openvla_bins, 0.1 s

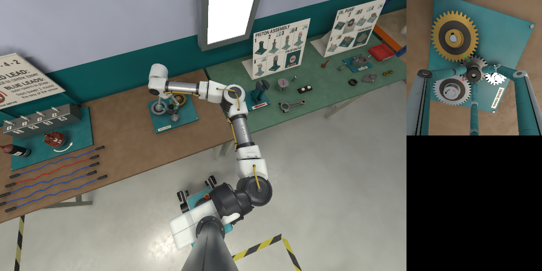R -210 -187 1017, 1 35 94, 9 93 -35, 39, tips 0 -26 199, 22 13 199, -22 13 199. Base. Camera 959, 0 -36 -93

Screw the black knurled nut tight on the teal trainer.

128 128 128 128 112 88 53 128 130 128 127 128 128 129 127 128 128 128 128
